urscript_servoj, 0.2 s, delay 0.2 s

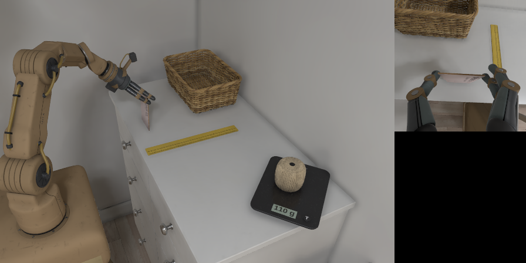R joints -56 33 83 144 -57 5, 415 293 121, 70 -1 -71, 8 -99 9, 77, tips 0 -42 124, 10 54 123, -10 45 124. Torso joints 413. Camera 168 -638 691, 34 72 -61, 90 -43 0
servoj([-0.9798, 0.5715, 1.4533, 2.5124, -0.9916, 0.0786])
rq_move(68)
set_thumb([0.000, -0.042, 0.124])
set_index([0.010, 0.054, 0.123])
set_middle([-0.010, 0.045, 0.124])
set_torso([0.413])

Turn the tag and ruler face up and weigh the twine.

servoj([-0.9105, 0.6624, 1.3115, 2.5440, -0.9721, -0.0305])
rq_move(76)
set_thumb([0.000, -0.040, 0.124])
set_index([0.010, 0.053, 0.123])
set_middle([-0.010, 0.042, 0.124])
